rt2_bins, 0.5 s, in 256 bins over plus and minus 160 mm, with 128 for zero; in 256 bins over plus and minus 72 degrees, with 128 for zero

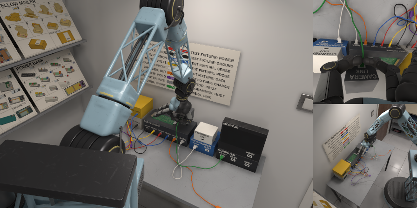R 717 -203 192, 20 7 -98, 28 95 12, 0, tips 0 -17 159, 30 126 155, 0 4 160, -30 127 155. Base. Camera -402 -237 975, 85 12 -52, 15 -99 2

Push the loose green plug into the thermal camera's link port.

0 121 129 126 128 128 128 254 128 126 129 128 128 128 128 128 128 128 128 128 128 128 128
